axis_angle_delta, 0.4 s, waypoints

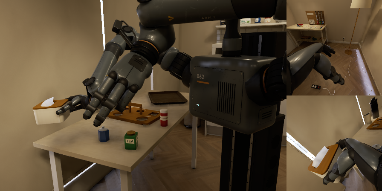R 553 -429 1001, 85 -39 -35, -43 -90 -2, 96, tips 17 -16 121, 30 110 120, 6 107 125, -18 106 121. L 600 95 1134, 47 -33 -82, -57 -82 0, 92, tips 17 8 123, 29 -101 125, 6 -101 125, -13 -40 67. Base. Camera 778 531 1269, -53 -81 -24, -83 55 -3

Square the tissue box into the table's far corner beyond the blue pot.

right position: -0.6 -5.3 -2.8; rotation: -0.12 -0.09 -0.99 5.8; gripper: 9.3; thumb: -0.2 1.7 0.3; index: 0.3 -1.0 0.3; middle: 0.0 -2.5 0.1; ring: -0.1 -0.9 0.2
left position: 0.0 0.0 0.0; gripper: 9.2; thumb: 0.1 0.0 0.0; index: 0.0 0.0 0.0; middle: 0.0 0.0 0.0; ring: 0.0 0.0 0.0
